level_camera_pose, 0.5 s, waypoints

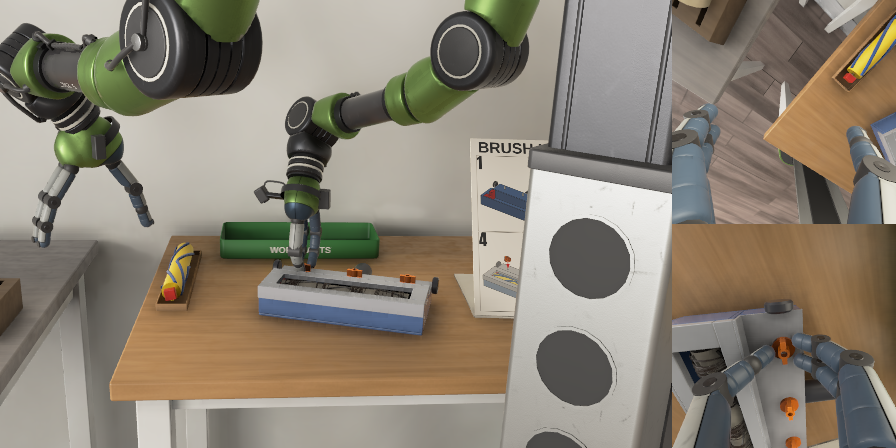R -43 420 1151, 2 100 7, 22 -7 97, 18, tips 0 -18 146, 12 17 147, -12 17 147. L -326 304 957, 1 100 0, 79 0 62, 126, tips 0 75 145, 12 -74 147, -12 -74 147. Base. Camera 474, 1 29 96, 100 -3 0
R489605538502600507522493597018t500500500i500500500m500500500 L418576489501600500579500562126t500500500i500500500m500500500 B500500500

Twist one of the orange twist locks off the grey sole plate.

R489605538502600507522493597000t500509500i500491500m500491500
